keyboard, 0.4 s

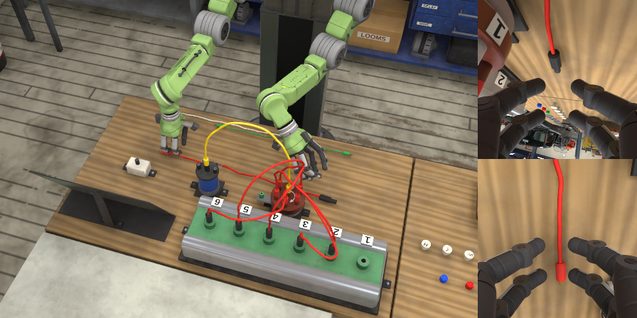R -237 1378 1121, 0 100 0, -30 0 -96, 22, tips 19 -19 146, 18 19 147, -18 19 146, -18 -20 147. L 206 1337 978, 54 70 -47, 51 18 84, 25, tips 18 21 147, 18 -20 147, -18 -20 147, -18 20 147. Base. Camera 2252, -2 79 61, 100 2 0

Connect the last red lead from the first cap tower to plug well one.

L> d26 f24 s12 x1
